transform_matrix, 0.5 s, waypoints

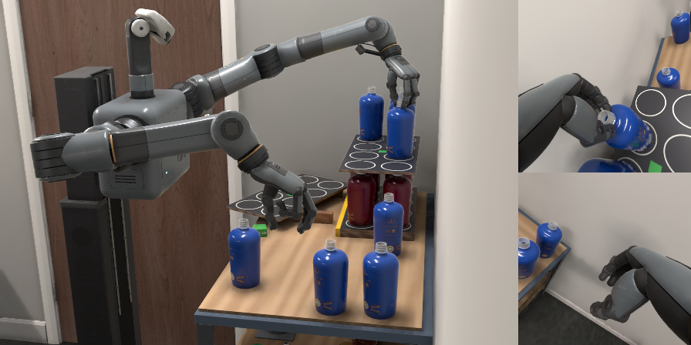R 519 -448 298, 0 0 -100, 100 0 0, 40, tips 17 18 124, 26 75 125, 6 75 124, -13 40 67. L 715 350 384, 0 0 -100, -75 67 0, 20, tips 17 -28 123, 25 -65 125, 6 -64 124, -14 -42 57. Base. Camera 760 -1728 803, -22 93 -29, 98 22 -3
right matrix: -0.003 1.000 0.004 0.519 1.000 0.003 -0.003 -0.448 -0.003 0.004 -1.000 0.298; gripper: 0.040; thumb: 0.017 0.018 0.124; index: 0.026 0.075 0.125; middle: 0.006 0.075 0.124; ring: -0.013 0.040 0.067
left matrix: -0.666 -0.746 0.002 0.715 -0.746 0.666 -0.001 0.350 -0.001 -0.002 -1.000 0.384; gripper: 0.020; thumb: 0.017 -0.028 0.123; index: 0.025 -0.065 0.125; middle: 0.006 -0.064 0.124; ring: -0.014 -0.042 0.057
base: 0.000 0.000 0.000

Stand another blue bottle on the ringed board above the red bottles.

right matrix: -0.003 1.000 0.002 0.518 1.000 0.003 -0.005 -0.498 -0.005 0.002 -1.000 0.283; middle: 0.006 0.076 0.125
left matrix: -0.646 -0.764 -0.002 0.706 -0.764 0.646 -0.007 0.309 0.007 -0.003 -1.000 0.428; gripper: 0.040; thumb: 0.017 -0.019 0.124; index: 0.026 -0.075 0.125; middle: 0.006 -0.075 0.124; ring: -0.013 -0.040 0.063
